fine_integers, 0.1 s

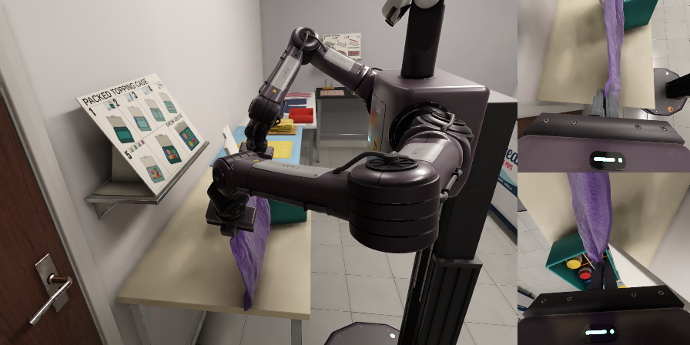R 492 -168 267, 15 -41 -90, 99 0 17, 3. L 493 170 266, 14 -57 -81, -99 1 -17, 3. Base. Camera 309 811 736, 15 -89 -43, -99 -15 -5
49200,-16816,26690,19565,18814,-2469,270,49286,17037,26557,18671,-19825,7716,264,0,0,0

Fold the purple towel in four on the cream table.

46468,-16867,28951,19691,19192,-3091,0,46559,16927,28906,18680,-19438,7045,0,-5,-6,2
